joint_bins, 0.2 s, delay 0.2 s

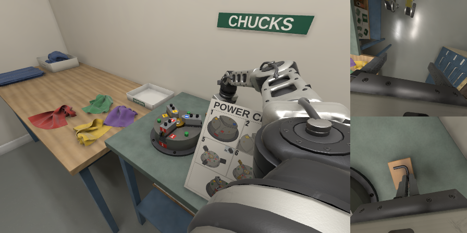R joints 77 80 -111 39 -60 57 -19, 325 -741 895, 17 -10 -98, -49 -87 0, 6. L joints 154 38 -118 95 138 -102 50, 357 188 1307, 0 0 -100, 0 100 0, 110. Torso joints 470. Base. Head -53 36. Camera 93 -70 1359, 49 -65 -58, -79 -61 0

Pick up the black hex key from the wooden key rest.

143 133 131 138 105 138 161 0 128 127 128 127 128 128 128 255 128 128 128 128 128 128
